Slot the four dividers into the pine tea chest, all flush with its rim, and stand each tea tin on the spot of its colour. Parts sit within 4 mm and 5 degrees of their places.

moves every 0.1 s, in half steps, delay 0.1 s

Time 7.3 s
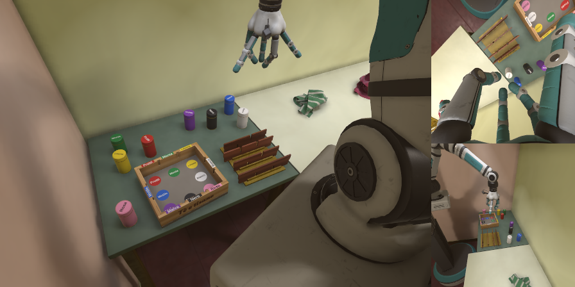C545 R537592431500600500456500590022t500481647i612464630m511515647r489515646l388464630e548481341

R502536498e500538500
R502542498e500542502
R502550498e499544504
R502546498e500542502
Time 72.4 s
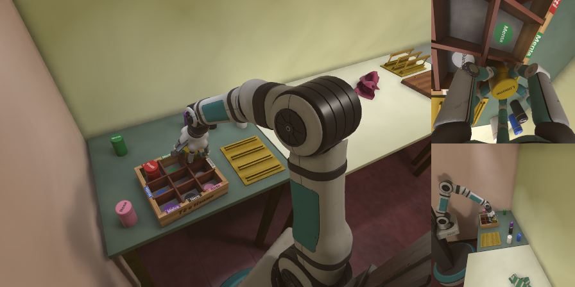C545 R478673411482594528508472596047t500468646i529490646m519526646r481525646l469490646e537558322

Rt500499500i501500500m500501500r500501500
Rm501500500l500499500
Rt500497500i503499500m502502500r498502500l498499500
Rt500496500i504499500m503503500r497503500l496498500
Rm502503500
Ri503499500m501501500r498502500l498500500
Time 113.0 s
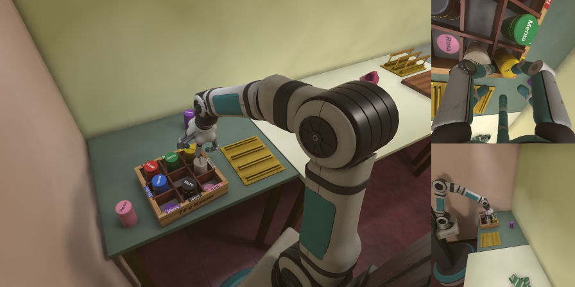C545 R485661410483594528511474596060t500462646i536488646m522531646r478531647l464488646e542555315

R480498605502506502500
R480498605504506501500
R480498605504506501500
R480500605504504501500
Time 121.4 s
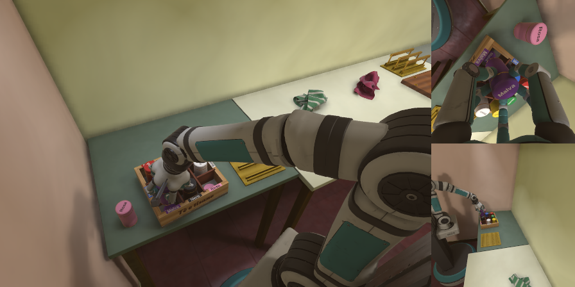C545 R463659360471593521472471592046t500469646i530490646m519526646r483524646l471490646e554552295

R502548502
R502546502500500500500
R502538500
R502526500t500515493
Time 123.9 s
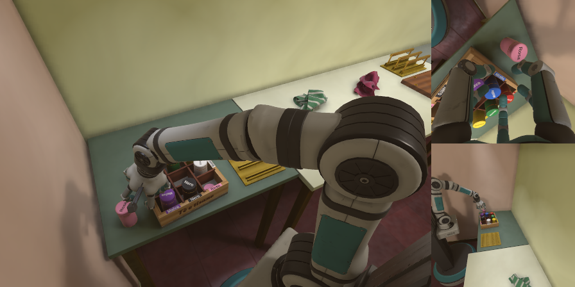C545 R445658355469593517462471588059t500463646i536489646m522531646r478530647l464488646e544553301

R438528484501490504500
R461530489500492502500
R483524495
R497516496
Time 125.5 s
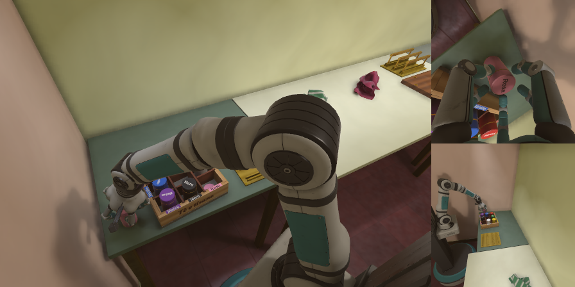C545 R429675351466593515455470584059t500463646i536489646m522531646r478530647l464488646e526557308

R502510500
R502504500i496501500m498497500r503496500
Rt500504500i496501500m498496500r503496500l504502500
Ri496501500m498496500r503496500
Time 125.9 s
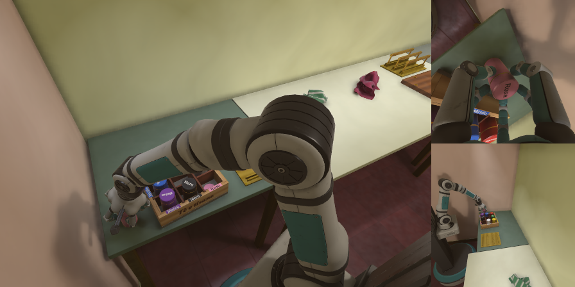C545 R429677351466593515455470584051t500467646i532490646m520528646r481527647l468489646e525558308

Rt500499500i496501500m501500500r500499500l501501500
Rt500501500i499500500m499499499r501498499
Rt500506498i493503497m494492496r505492496l508503497
R502496500t500512496i485505493m489486493r510486493l516505494
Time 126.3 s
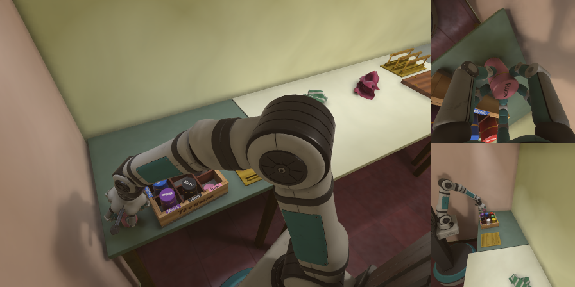C545 R429677351466593515455470584051t500467646i530490647m521528647r481526647l468490647e526558308

R502482500t500514494i480507490m487483491r513482490l520507491
R502464502500498500500i481506491m488484492
R505434503500494500500i482506492m489485493r512484491
R511408504500492500500l519506491
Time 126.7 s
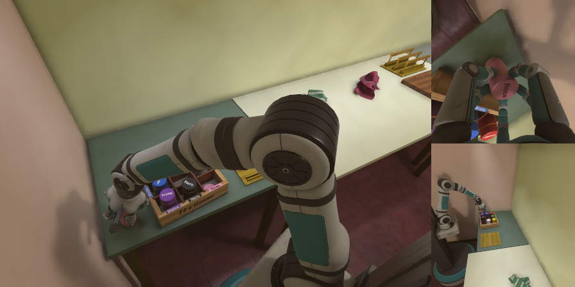C545 R429674351466593515455470584046t500469646i528490646m519525645r482524646l470490646e527557307

R519394507500492500500
R530396511500492500500
R550412522
R568432531500500498500
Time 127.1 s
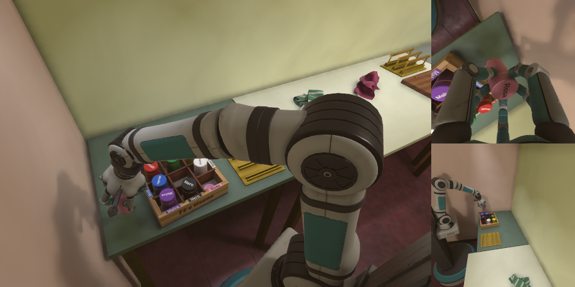C545 R434651352465593513450469581046t500469646i528490646m519525646r482524646l470490646e542553302

R586460538500504498500
R599486542500508500500
R603498545500510500500
R603498545500510500500
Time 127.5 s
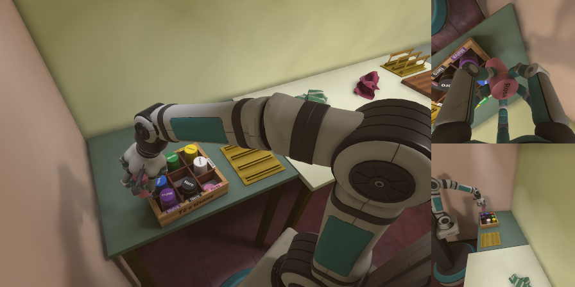C545 R453645361466593514452470583046t500469646i528490646m519525646r482524646l470490646e554552296

R603498545500512498500
R603500545500512498500
R603500545500514500500
R603502543500516500500
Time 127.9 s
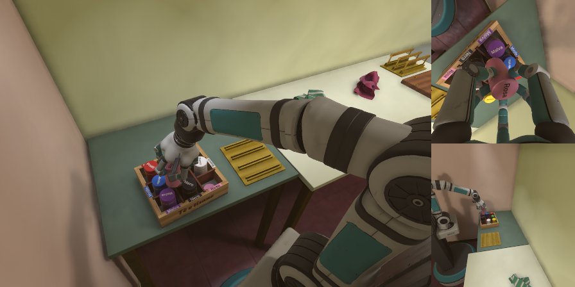C545 R474645370467593516459470586046t500469646i528490646m519525646r482524646l470490646e560552288

R599512542502516500500
R590526541502514498500
R568542531
R542552519500504500500
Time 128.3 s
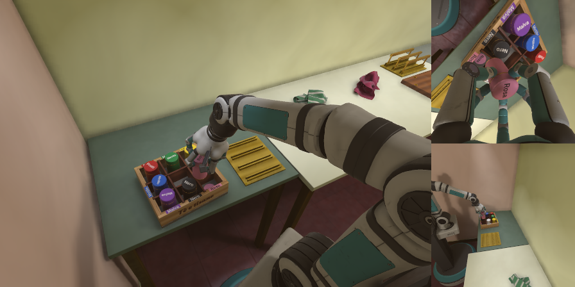C545 R494648379468593520468470590046t500469646i528490646m519525646r482524646l470490646e560553285

R520546509
R509530503500500500500
R502514500
hold
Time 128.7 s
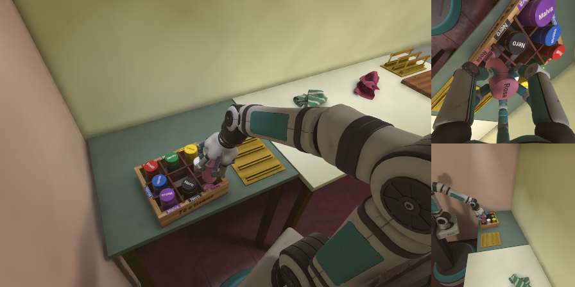C545 R498657381468593520469470590046t500469646i528490646m519525646r482524646l470490646e558552287

hold
hold
R500510502499500496500
R498524502497500492500
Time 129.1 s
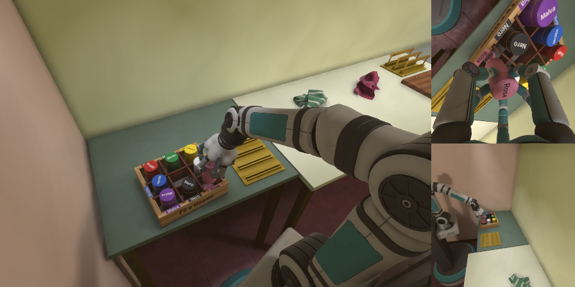C545 R497657381468593520469470590046t500469646i528490646m519525646r482524646l470490646e558552288

R498540502
R500548502
R502546500t500514494i483505493m490485494l520505491
R502538500
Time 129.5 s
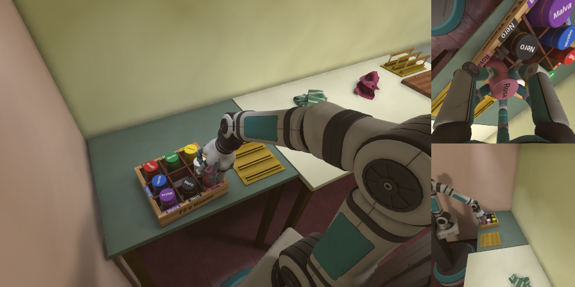C545 R497665381472594519468472591046t500469646i528490646m519525646r482524646l470490646e555552293

R502526500
R502520500t500511496i487504495m492489495r509488494l515504494
R502514500t500504498i495502498m497496498r503496498l505501498
R502510500500500498500t500499500i500500499m500501500r499500500l499500500
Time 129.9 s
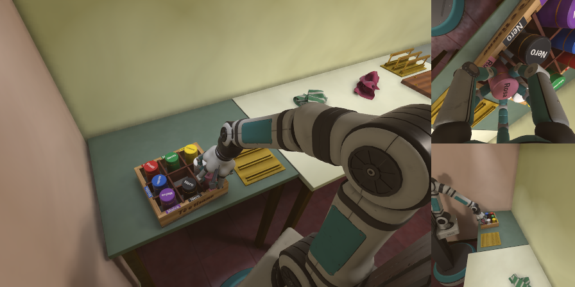C545 R497672381471594519468472591046t500468646i529490646m519525646r482524646l470490646e553552298

R502504500i501500500r499501500
Rm500501500
Rt500499500i501500500m501500500l499500500
Rt500497500i503499500m502502500r499502500l498499500
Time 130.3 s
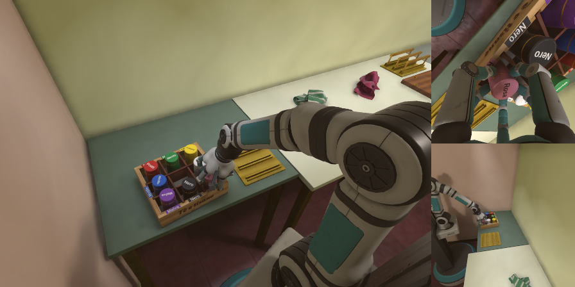C545 R497673381472594519468473591050t500466646i531490646m520527647r481526647l468490647e552552298

Rt500496500i504499500m503503500r498503500l496498500
Ri503499500m502502500l497499500
Rl499499500
R502496500
R502486500
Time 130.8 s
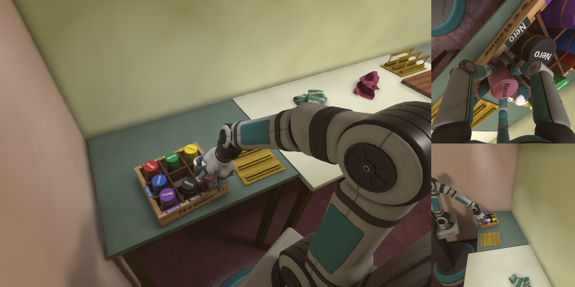C545 R497673381472594519468473591057t500463646i534489646m522529647r479529647l465488647e553552298

R502468500i501500500m500501500r499501500
R500444500l499500500
R500426502i502500500r499501500
R502414502m500501500r499501500
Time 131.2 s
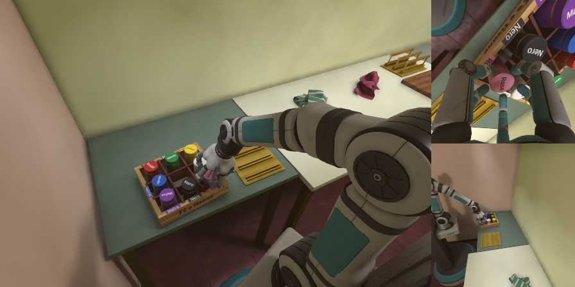C545 R497667381472594519468473591058t500463646i535488646m522530647r478529647l465488647e555552294

R502410500
R502418500
R500434500
R500454502
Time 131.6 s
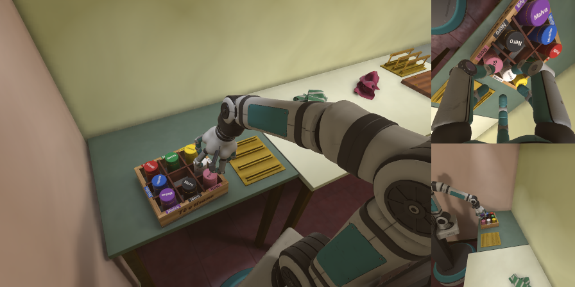C545 R497647381472594519468472590059t500463646i536488646m522530647r478530647l464488647e560553285

R500472502
hold
R502496500
hold
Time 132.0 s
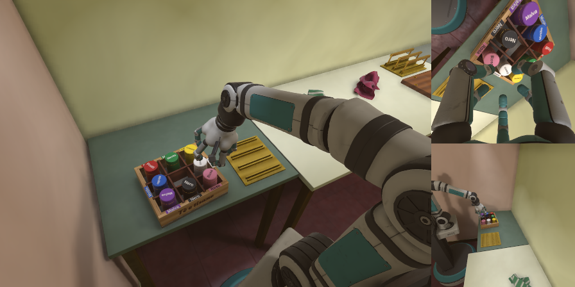C545 R497642381472594519468473591059t500463646i536488646m522531647r478530647l464488647e560553284

hold
hold
hold
hold
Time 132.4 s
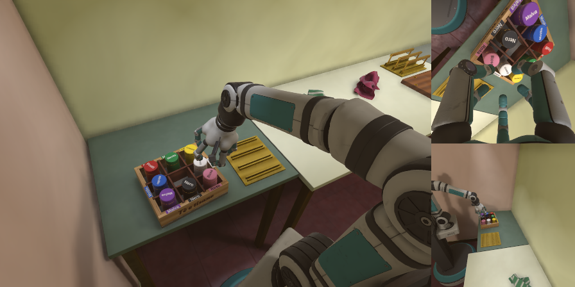C545 R497642381472594519468473591059t500463646i536488646m522531647r478530647l464488647e560553284

hold
hold
hold
hold
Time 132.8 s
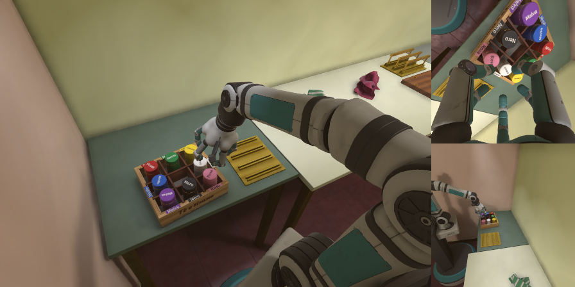C545 R497642381472594519468473591059t500463646i536488646m522531647r478530647l464488647e560553284

done
